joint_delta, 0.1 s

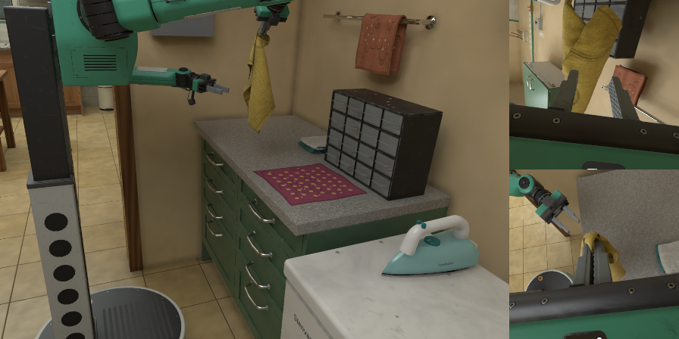R joints 103 22 -94 85 -54 52 -34, 629 92 1414, 0 71 -71, 100 -1 0, 2. L joints -7 51 -10 111 123 -30 102, 541 273 1162, 62 -77 -14, 78 62 1, 41. Torso joints 905. Base. Camera 3 -1299 1485, 38 85 -38, 92 -39 5

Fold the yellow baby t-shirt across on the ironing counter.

R500500500500500500500498 L475504458543439637545500 B500500500
